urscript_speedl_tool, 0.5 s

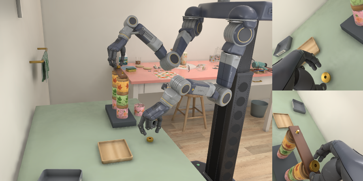R -88 267 1208, -1 100 1, -64 0 -77, 34, tips 15 22 124, 24 71 126, 6 71 125, -10 40 63, -22 40 55. L 78 491 909, 0 100 0, 97 0 26, 41, tips 15 -19 124, 24 -75 125, 6 -75 125, -10 -41 66, -22 -39 60. Base. Camera 1344, 1 32 95, 100 -3 0

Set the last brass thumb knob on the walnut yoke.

speedl(in_tool([0.000, 0.000, 0.005, 0.00, 0.00, -1.49]), a=5) # right
rq_move(197) # right
set_thumb([0.000, 0.006, 0.000]) # right
set_index([0.000, -0.016, 0.000]) # right
set_middle([0.000, -0.013, 0.000]) # right
set_ring([0.000, 0.000, 0.002]) # right
set_little([0.001, 0.000, 0.006]) # right
speedl(in_tool([0.001, 0.000, 0.000, 0.00, 0.00, 0.00]), a=5) # left
rq_move(143) # left
set_thumb([0.000, 0.000, 0.000]) # left
set_index([0.000, 0.000, 0.000]) # left
set_middle([0.000, 0.000, 0.000]) # left
set_ring([0.000, 0.000, 0.000]) # left
set_little([0.000, 0.000, 0.000]) # left
set_base([0.000, 0.000, 0.000])
